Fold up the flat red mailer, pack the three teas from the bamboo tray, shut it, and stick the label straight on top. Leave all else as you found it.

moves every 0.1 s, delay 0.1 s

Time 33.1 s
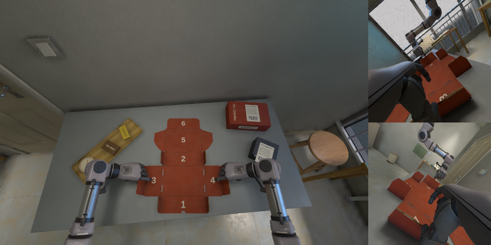C563 R544706279469595500405469499031t516517611i524582616m505543574r489540566l473538559e577652204 L451706278531595501405531499031t517484611i524418615m505456574r489460566l473462559e419652202 E500563

R476511498500500506500t498496504 L525511498499500494500t498503503
R477513499500500507500t498492504 L523514498499501493500t497508504
R478512500500500508500t499496502 L521516498500501492500t498513505
R480514500500500508500t500497501 L520516500501500491500t499509502
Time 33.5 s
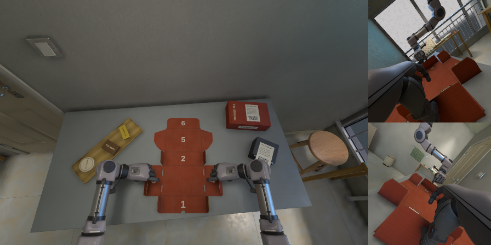C563 R536708282461592500408461500037t514511615i524582616m505543574r489540566l473538559e571652209 L463708282539592500408539500035t514488614i524418615m505456574r489460566l473462559e428652209 E500563

R486516500500500509500 L514516500500499491500t500505501
R492514500500500509500 L508514500500500491500
R500504500t501499500 L501504500
R507490500500500499500t501499500 L493491499500500501500
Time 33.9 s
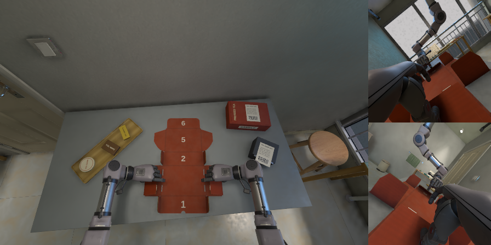C563 R532713282451587500413451500037t515510615i524582616m505543574r489540566l473538559e570652212 L467713282549587500413549500039t515492615i524418615m505456574r489460566l473462559e429652212 E500563

R513478499500500493500 L486478499500500507500t501500500
R517471499500500490500t501500500 L483471499500500510500t501499500
R519467500500500488500 L481466500500500512500
R519466500500500486500 L482466500500500513500t500498499
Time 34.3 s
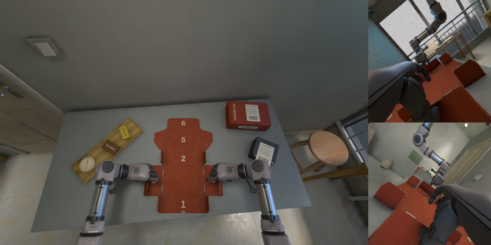C563 R539702282463593500407463500038t516510615i524582616m505543574r489540566l473538559e575651207 L460702282537593500407537500039t515491615i524418615m505456574r489460566l473462559e424651207 E500563

R514472500500500488500t500501500 L486472500500500512500t500498499
R509481500500500492500 L491482500500500509500
R505491500500500496500 L496491500
hold
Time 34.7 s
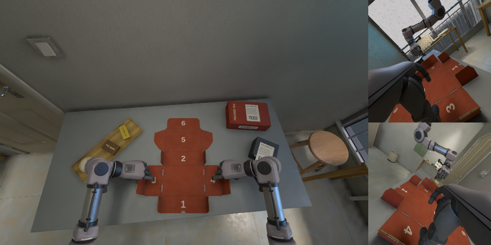C563 R544693282476597500403476500037t516511615i524582616m505543574r489540566l473538559e576651205 L455693282524597501403524500037t515490614i524418615m505456574r489460566l473462559e422650205 E500563

hold
hold
hold
Lt500501503i500497504m500500505r500501501
Lt500508507i501489508m500498520r500502513l501502505
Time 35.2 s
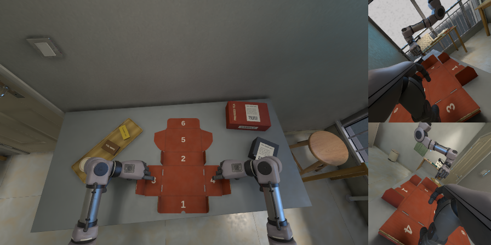C563 R544693282476597500403476500037t516511615i524582616m505543574r489540566l473538559e576651205 L455693282524597500403524500037t515490615i524418616m505456575r489460566l473462559e422650205 E500563

Lt500516509i502481509m500477542r500489539l500500526
Lt500520506i502481505m500445545r497453554l496475546
Lt500514502m500447530r495436541l489445541
Lm500463509r496451517l488441519
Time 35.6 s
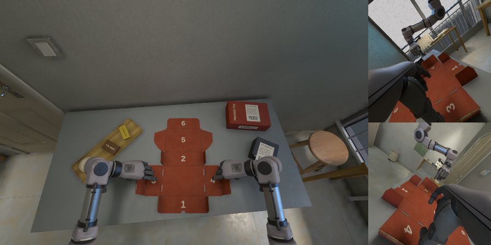C563 R544693282476597500403476500037t516511615i524582616m505543574r489540566l473538559e576651205 L455693282524597500403524500091t515510624i526395625m505412625r486422622l469441606e422650205 E500563

Lt500503500i500499500m500482500r498473500
Lr499489498l497484495
Ll498492496
Rt500498502i500503503m500500504r500500501
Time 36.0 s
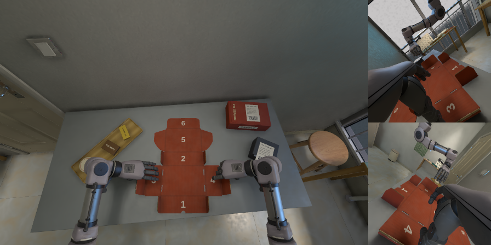C563 R544693282476597500403476500037t516511615i524582616m505543574r489540566l473538559e576651205 L455693282524597500403524500096t515513623i526394624m505394625r484394622l461400604e422650205 E500563

Rt499492507i501510508m500503520r500498513l501498506 Lr500499500
Rt499484509i501518509m500524542r500511539l500501527
Rt500481506i502519505m500555545r497547554l496525547
Ri501511501m500553530r495564541l489557540
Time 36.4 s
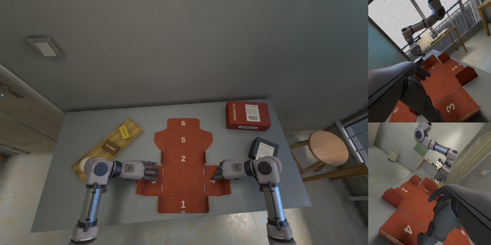C563 R544693282476597500403476500073t515495624i526601625m505565617r489550606l473539587e576651205 L455693282524597500403524500096t515513623i526394624m505394625r484394622l460398603e422650205 E500563

Ri500504499m500536509r496548518l488560518
Rt500497499m500518500r498522500l492538498
Rr499511498l497516494
Rl498507496
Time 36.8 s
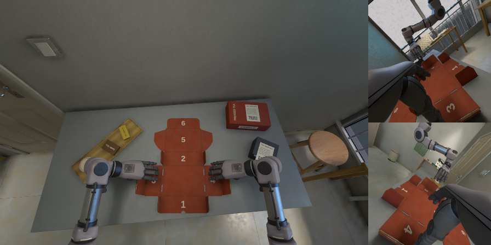C563 R544693282476597500403476500096t515488623i525601626m505606626r484603622l461599605e576651205 L455693282524597500403524500096t515512623i526394624m505394625r484394622l460398603e422650205 E500563

hold
hold
hold
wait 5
R495501508496499499500t500507502i500501500m500498500r500498500l501497502 L504501492507499501500t500494502i500502501m500502500r500502500l500502501
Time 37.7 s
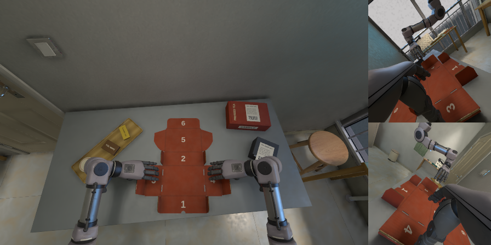C563 R544693282476597500403476500096t515487623i525601626m505606626r484606622l461599605e576651205 L455693282524597500403524500096t515512623i526394624m505394625r484394622l460398603e422650205 E500563

R490502516492498497500t500511502i500497500m500494500r500495500l501494503 L509502484515499503500t500491502i499505501m500505500r501506500l501504502
R486502523489497496500t500513502i499494500m500491500r501492500l502492503 L512503475522498504500t500488501i499508501m500509500r501509500l501506503
R484503526488496496500t500512500i499491499m500490500r501490500l502491503 L515504472526498504500t500489500i499510500m500510500r501510500l501507503
R483503528487495496500t500509499i499491499m500489499r501489500l502491502 L516504470527498505500i499510500m500511500r501510500l501507503
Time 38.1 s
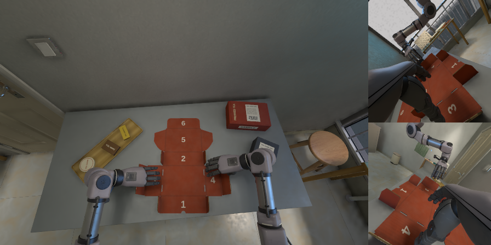C563 R540694289479597488402479499083t515499625i525596626m505599626r485600622l463592608e565652222 L459694275520595524402520503087t515503624i525402626m505401625r485401622l462405607e428648184 E500563

R482503528487495496500t500508500i499491500m500489500r501489500l502492501 L516505470528498505500i499510500m500511500r501511500l502508502
R483503528488496495500t500509500i499490500m500489500r501489500l502491500 L516506472527498504500i499510500m500511500r501511500l502508501
R485505524489497496500t500510500i499489500m500489500r501489500l502491500 L514507475524498504500t500500498i499511500m500511500r501511500l502509500
R487508521491497496500t500510500i499489500m500489500r501489500l502490500 L511509479520499504500t500496500i499511500m500511500r501511500l502509500
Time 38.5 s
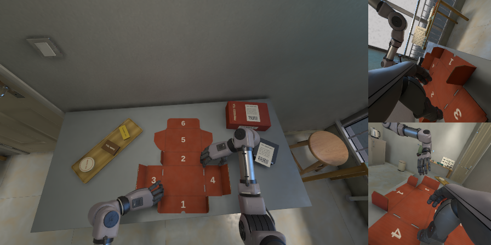C563 R533696299486594468401484496059t515510625i524584626m505586625r486586622l465580609e554646243 L465696265513579559401512507067t515496625i524415626m505414625r486415622l464416609e443639160 E500563

R490510517493497497500t500510500i499489500m500489500r501489500l501495500 L509512483516499503500t500492500i499511500m500511500r501511500l502510500
R492513511495498498500t500508500i500495500m500490500r500495500l501496500 L506515489511499502500t500489500i499507500m500507500r501507500l501505500
R496516507497499499500t500503500i500495500m500495500r500495500 L504518492507500501500t500489500i500505500m500505500r500505500l501504500
R498519503t500499500i500499500m500499500r500496500 L503519496504500500500t500489500i500504500m500504500r500504500l501503500
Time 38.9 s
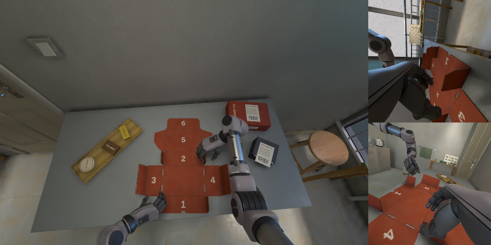C563 R529700305491590458401487494036t515521625i523573626m505572625r487575622l467573609e551640255 L469700259509566575400506506046t515488625i523426626m505426625r487426622l466426609e447634154 E500563

R499519501t500504499i500495499m500499500l500499500 L500519499t499500500i500502500m500501500
R500518500t500501500i500499500 L500518500t500493499i500506499m500504499
R500515500t500503500i500498500m500499500 L500515501t500499500i500501500m500501500
R500509500t500506499i500497500m500498500 L500509500t500495500
